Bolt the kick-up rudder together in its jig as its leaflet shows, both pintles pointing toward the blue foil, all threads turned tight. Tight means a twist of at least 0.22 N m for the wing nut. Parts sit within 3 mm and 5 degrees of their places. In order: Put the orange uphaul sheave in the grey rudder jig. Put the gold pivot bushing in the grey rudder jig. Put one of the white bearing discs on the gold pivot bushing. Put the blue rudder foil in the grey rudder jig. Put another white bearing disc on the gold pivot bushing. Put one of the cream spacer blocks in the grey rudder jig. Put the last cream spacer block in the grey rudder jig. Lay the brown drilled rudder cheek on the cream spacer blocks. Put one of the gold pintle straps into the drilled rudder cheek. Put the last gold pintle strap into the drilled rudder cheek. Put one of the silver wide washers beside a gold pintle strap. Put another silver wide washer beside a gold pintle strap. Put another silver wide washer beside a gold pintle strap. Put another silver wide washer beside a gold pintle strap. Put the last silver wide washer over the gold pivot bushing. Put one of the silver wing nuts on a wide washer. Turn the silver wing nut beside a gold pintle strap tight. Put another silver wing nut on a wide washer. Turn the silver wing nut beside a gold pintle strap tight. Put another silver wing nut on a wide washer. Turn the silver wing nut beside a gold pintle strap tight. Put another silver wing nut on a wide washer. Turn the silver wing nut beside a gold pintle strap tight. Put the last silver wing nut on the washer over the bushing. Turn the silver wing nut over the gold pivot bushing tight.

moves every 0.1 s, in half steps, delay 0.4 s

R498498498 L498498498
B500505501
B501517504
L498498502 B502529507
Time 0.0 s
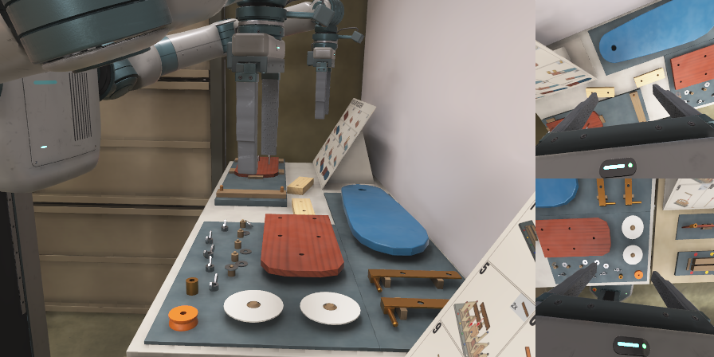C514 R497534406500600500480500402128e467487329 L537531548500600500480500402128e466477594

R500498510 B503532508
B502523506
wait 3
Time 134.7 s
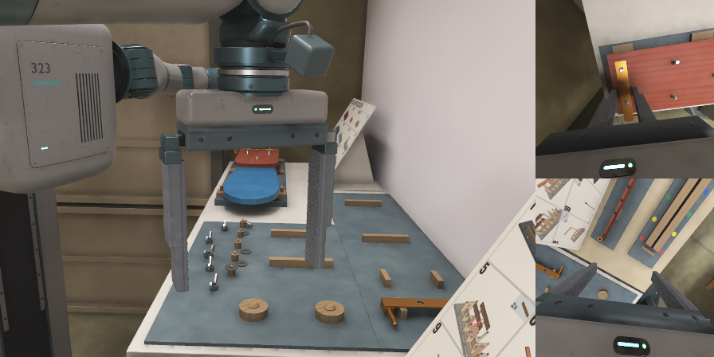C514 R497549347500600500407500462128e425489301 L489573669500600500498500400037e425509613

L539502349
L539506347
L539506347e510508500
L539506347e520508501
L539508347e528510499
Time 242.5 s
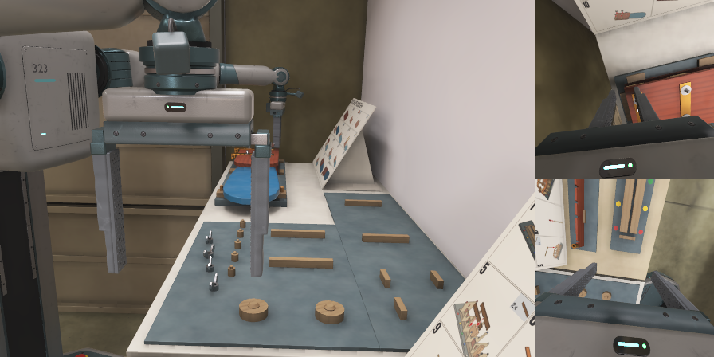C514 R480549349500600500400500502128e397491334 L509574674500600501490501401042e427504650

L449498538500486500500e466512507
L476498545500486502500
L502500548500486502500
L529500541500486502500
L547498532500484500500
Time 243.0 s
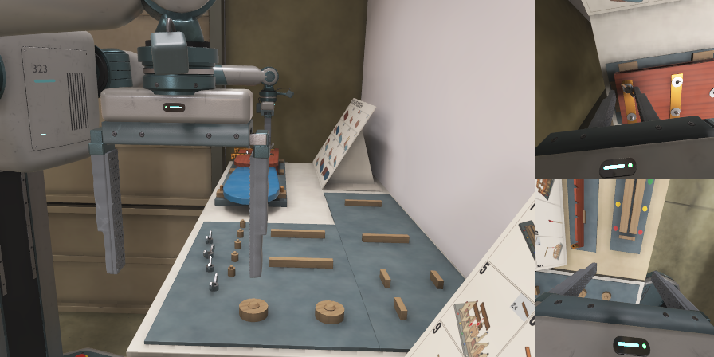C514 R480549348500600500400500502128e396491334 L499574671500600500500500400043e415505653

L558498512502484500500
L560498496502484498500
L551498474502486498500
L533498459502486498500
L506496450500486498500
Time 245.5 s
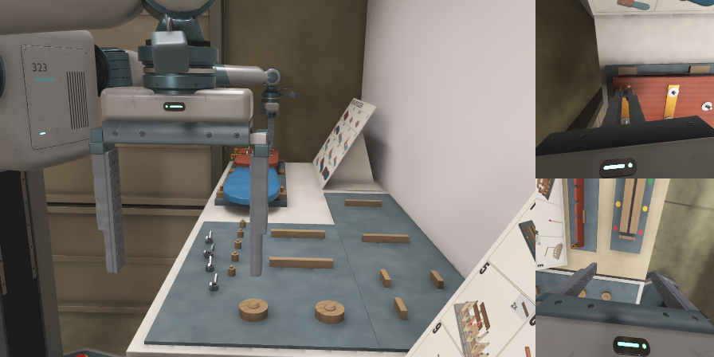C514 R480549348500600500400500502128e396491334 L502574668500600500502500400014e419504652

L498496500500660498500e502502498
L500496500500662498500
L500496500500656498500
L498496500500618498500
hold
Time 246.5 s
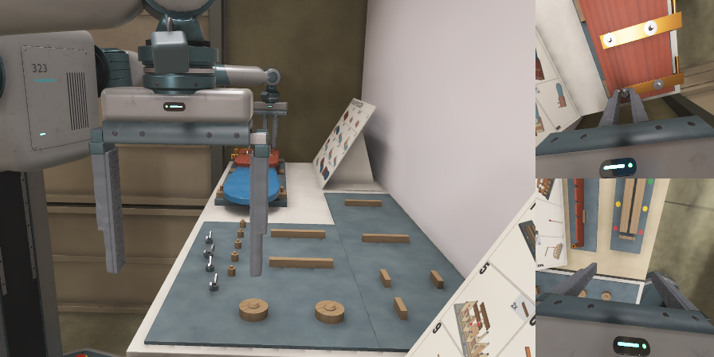C514 R480549348500600500400500502128e397491334 L502574669500600500401500515022e419504652

L498496498500510498518
hold
hold
hold
L498492500
L498474500
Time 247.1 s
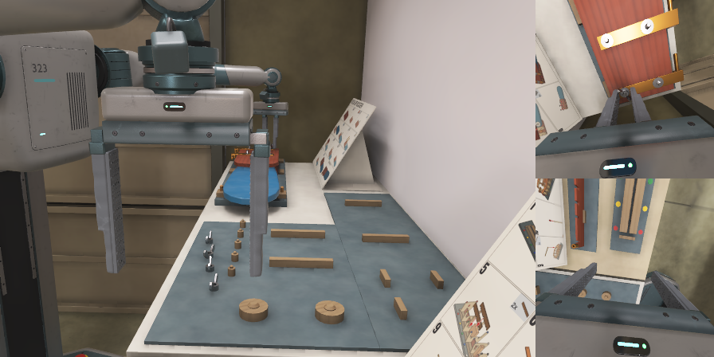C514 R480549348500600500400500502128e397491334 L502574669500600500402500519040e419504652

L496452494
L493434468
L486430433502498500490e490504502
L480448395e482508501
L475470369e482512503
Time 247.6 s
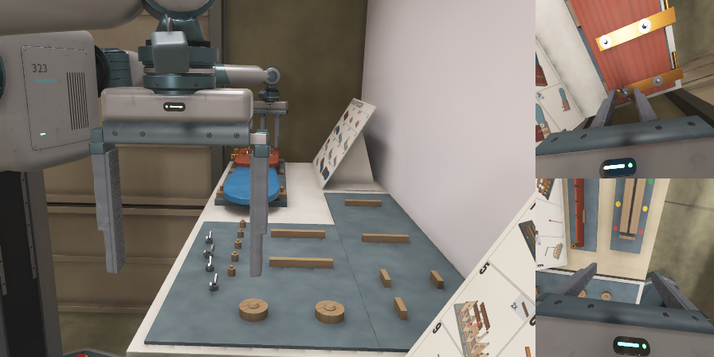C514 R480549348500600500400500502128e397491334 L503573669500600500402500522040e419504652

L473490353500498502500
L472504345498496502500
L472510341
L472512339
L470512339498498500500
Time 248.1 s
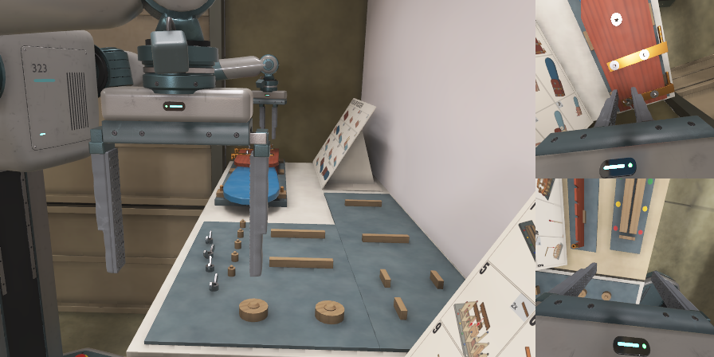C514 R480549348500600500400500502128e397491334 L500563653501600501402500521030e415505653

L470512339498498500500
L470514339498496500500
L470514339
L470514339
L472514339496498502500
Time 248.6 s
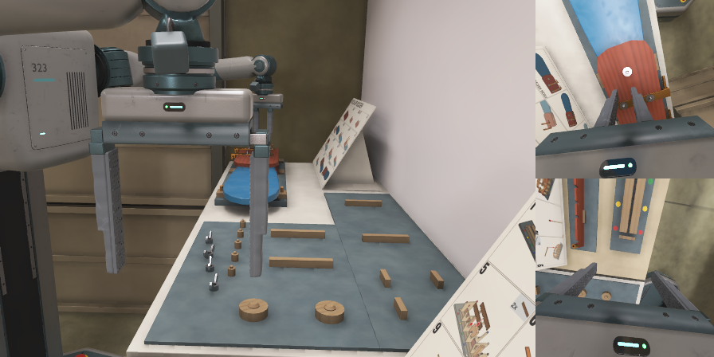C514 R480549348500600500400500502128e397491334 L496565624500600501402500519030e415505653

L472514339
L470514339498496502500
Re502500502 L470512339e616486450
L470512339
L472512341498498500500
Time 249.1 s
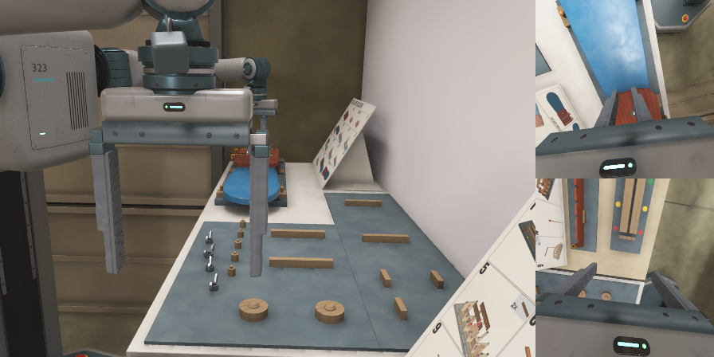C514 R480549348500600500400500502128e397491334 L491567597501600501402500518030e425503650

L472512341498496500500
L470514341
L470512341e638484387
L472512341498498502500
L472512343498498502500
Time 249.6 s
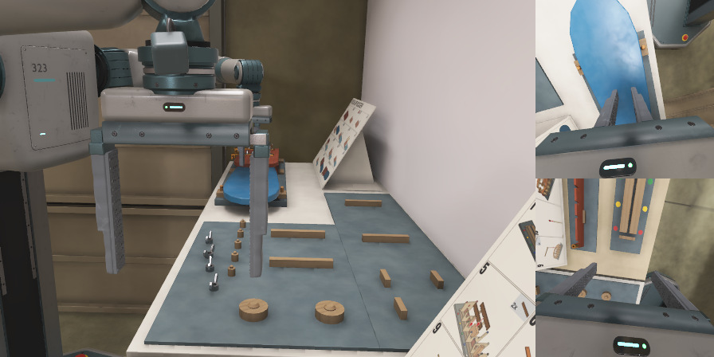C514 R480549348500600500400500502128e396491334 L486570564500600501401500516030e447501641

L472512343498496500500
L470512343
L470512343
L472512343498498500500e590502333
L472512343e576504325
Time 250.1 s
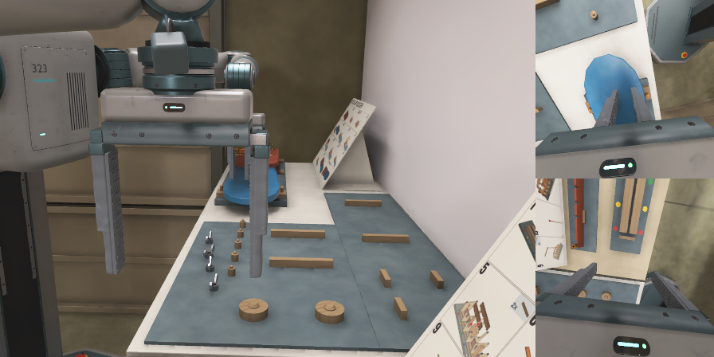C514 R480549348500600500400500502128e396491334 L481573534500600501401500514030e473498620

L472512343498496500500e564506326
L472514343e552510328
L472510343
L471512351498498500500
L473512361498498500500
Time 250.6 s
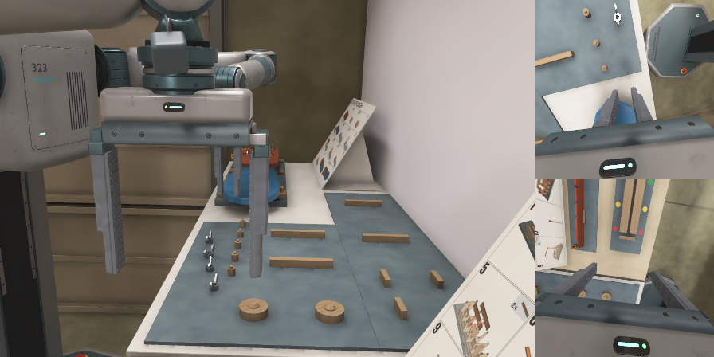C514 R480549348500600500400500502128e396491334 L476576504500600501401500512030e492498589

L478510387
L485506413
L490502448
hold
hold
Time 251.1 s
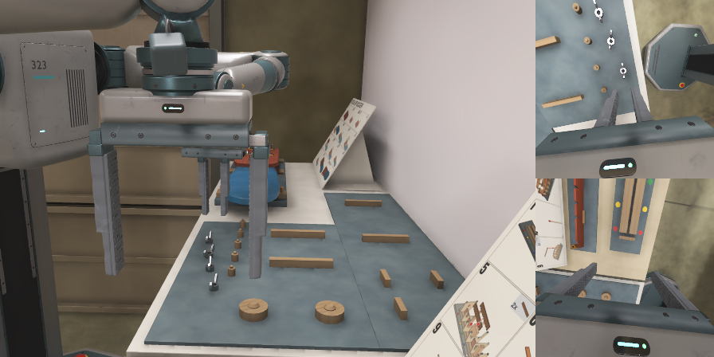C514 R480550348500600500400500502128e396490334 L471578475500600501401500510030e500500556

hold
hold
hold
hold
L498500504
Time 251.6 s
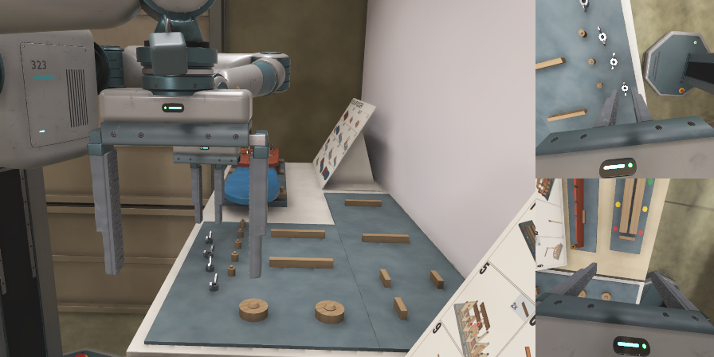C514 R480549348500600500400500502128e396490334 L470579466500600501400500510030e500502544

L500500506
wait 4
L498514502500498500496
L498528502
L498544502
L498550502
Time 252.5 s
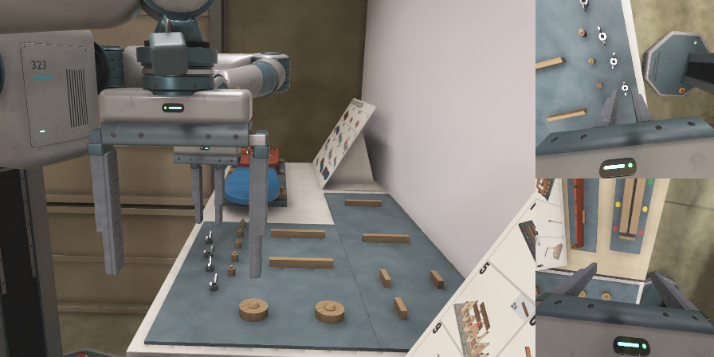C514 R480549348500600500400500502128e396490334 L470579466500600500400500510030e500502544

L498548502
L498542502
hold
hold
L500504502
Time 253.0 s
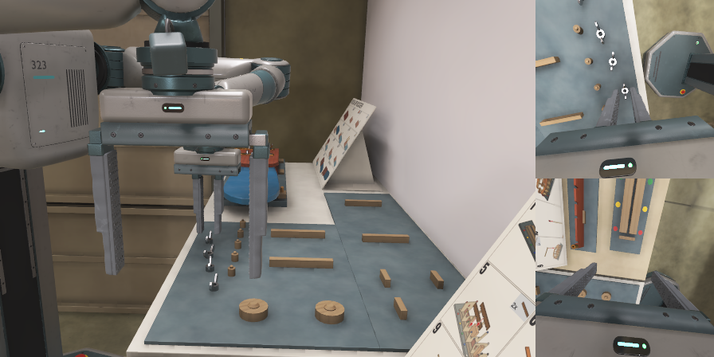C514 R480549348500600500400500502128e396490334 L470585466500600501400500509026e500505544

hold
hold
hold
L498498504498500500474
hold
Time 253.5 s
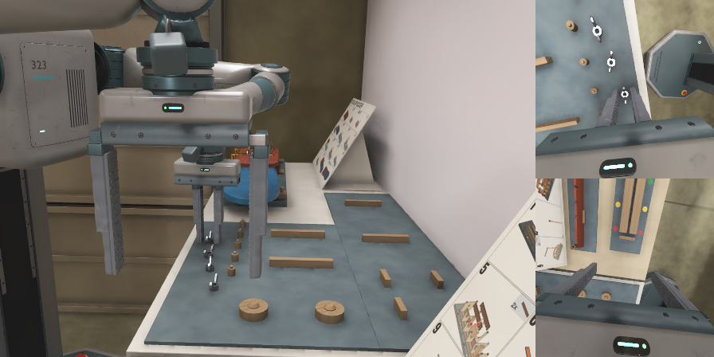C514 R480549348500600500400500502128e396490334 L470590466500600501400500509026e500509544

hold
L498498502
L498486502
L498464502
L501440516500498500500
L503420540500492500500
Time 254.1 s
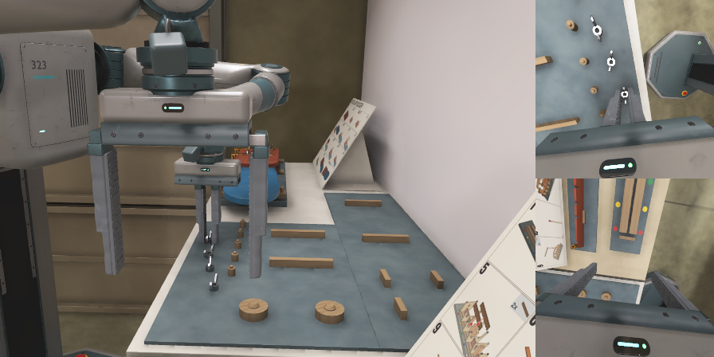C514 R480549348500600500400500502128e396490334 L470590466500600500400500509015e500509545

L505422576500484500500
L510438612502478500500e496456616
Re504496502 L511460640502472500500e487470644
L513476653502468502500e476482661
L512486659502468502500e464492667
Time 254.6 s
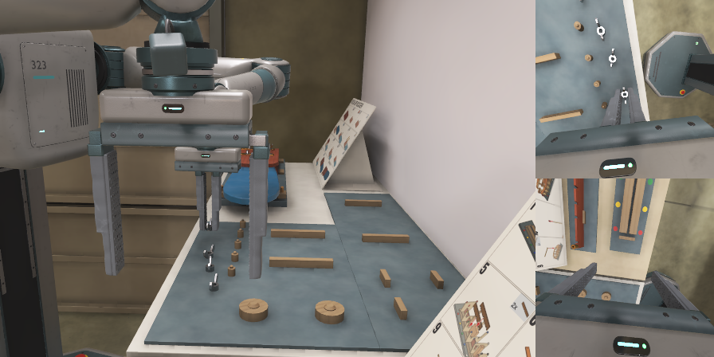C514 R480550348500600500400500502128e396490334 L470581469500600500400500507015e500505547

L512488661502468500500e452494670
L512488661502468500500e440496676
Re508506502 L512490661500466500500e424496675
L512490661500466500500
L512492663502466500500
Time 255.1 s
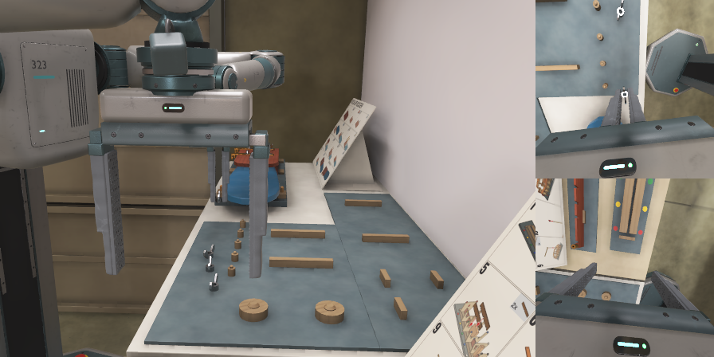C514 R480549348500600500400500502128e396489334 L473575495500600500401500489015e497499573

L510490660502468500500
L512488661502468500500
L512490661502466500500
L512490661502466500500
L512490661502466500500
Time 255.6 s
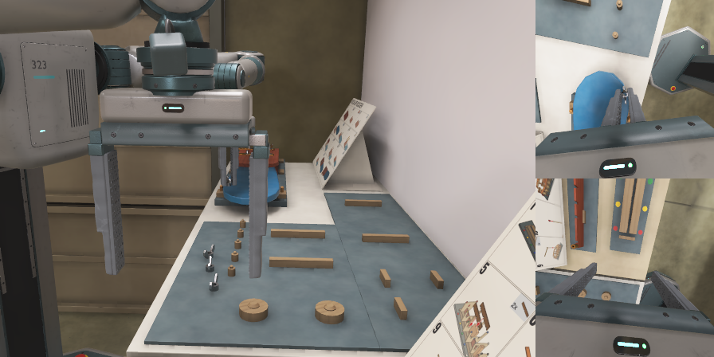C514 R480549348500600500400500502128e396490334 L475573525500600499406500467015e483499607

L512490661502468500500
L510490660502468500500
L510490660502468500500
L512490661502466498500
L512488661502466498500
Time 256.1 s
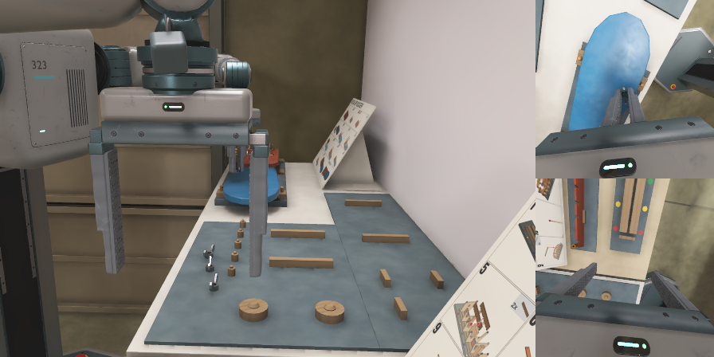C514 R480549348500600500400500502128e396490334 L478571555500600500415499447015e456500635

Re506500502 L512490661502466500500e381514538
L512488659502466500500
L512490659502468500500
L510490658502468500500
L510490658502468498500e428508511
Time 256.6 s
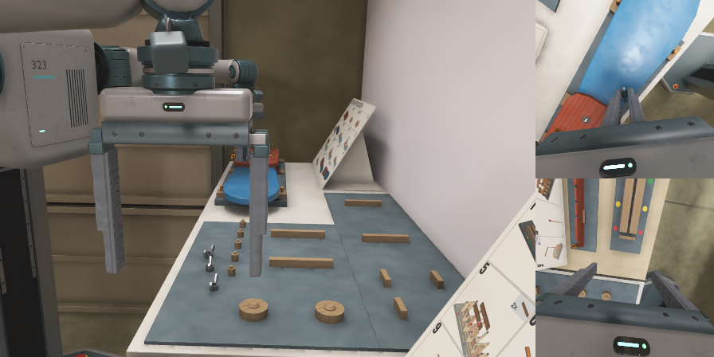C514 R480549348500600500400500502128e396490334 L481570586500600500428499430015e428502650

L510490658502466498500e442510508
L512488659502466498500e458512504
L512490659502466500500
L512490659502468500500
L514490659502468500500
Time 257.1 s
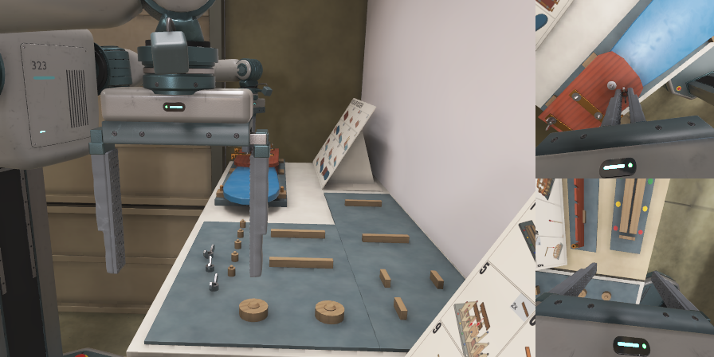C514 R480549348500600500400500502128e396490334 L484568616499600499445499417015e409504654

L512488657502468500500
L513490651502468500500e514498499
L511496630504472498500e518500499
L508504598504480498500e520500499
L506508564504486498500e516500499
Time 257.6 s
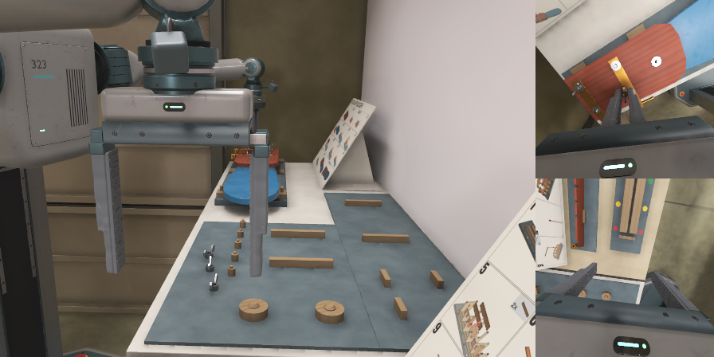C514 R480549348500600500400500502128e396490334 L486566646499600499464498407015e402505655

hold
L501502514
hold
hold
hold
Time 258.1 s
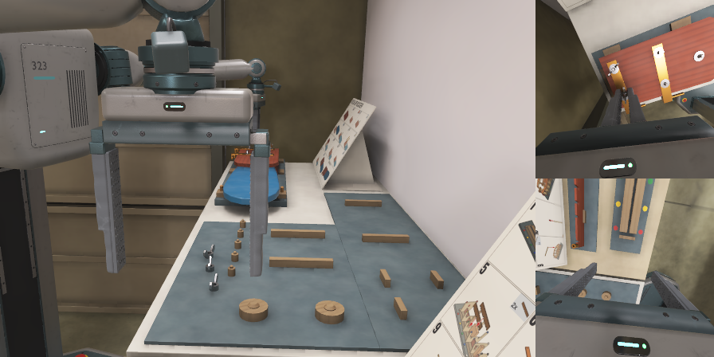C514 R480549349500600500400500502128e396490334 L488567667500600499479499402015e404504655

hold
hold
L498496496
L498496494
hold
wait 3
